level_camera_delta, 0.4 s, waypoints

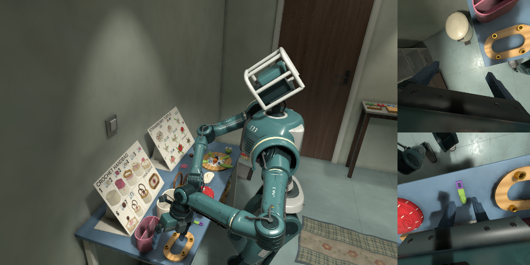R -8 959 1026, 0 100 0, -32 0 -95, 38. L -97 814 742, -29 95 -10, 76 30 58, 110. Base. Camera 1003, 1 45 90, 100 -2 0

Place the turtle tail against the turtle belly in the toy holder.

R503529501500500500500
